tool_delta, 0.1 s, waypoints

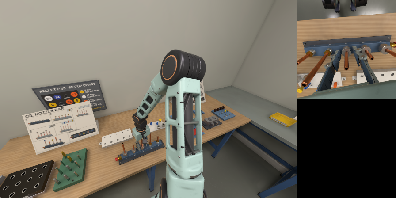R -45 663 403, 0 100 0, -84 0 -54, 42. Base. Camera 740, 0 55 83, 100 0 0

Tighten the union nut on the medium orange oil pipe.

R500500500500500502460 B500500500
